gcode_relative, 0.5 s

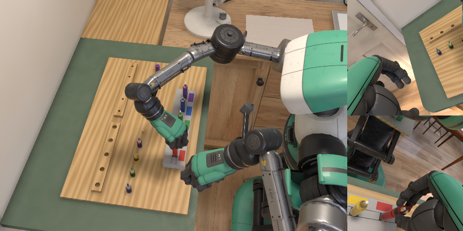R 487 49 118, 0 1 -100, -96 29 0, 9, tips 15 34 124, 24 59 125, 6 58 125, -10 40 65, -22 39 59. L 381 249 279, 0 -1 -100, -99 -15 1, 42, tips 15 -18 124, 23 -75 125, 6 -75 125, -10 -40 66, -21 -39 59. Base. Camera 387 698 1121, 9 -59 -80, -99 -15 0

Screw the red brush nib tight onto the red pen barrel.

T1 G91 G1 X0.0 Y-0.3 Z-1.1 A-0.1 B0.4 C-52.8 S0.0
T1 M100 (thumb) -0.3 1.2 -0.3
T1 M100 (index) -0.3 -1.4 -0.6
T1 M100 (middle) -0.4 -1.1 -0.8
T1 M100 (ring) 0.1 0.0 -3.9
T1 M100 (little) 0.3 0.8 -2.5
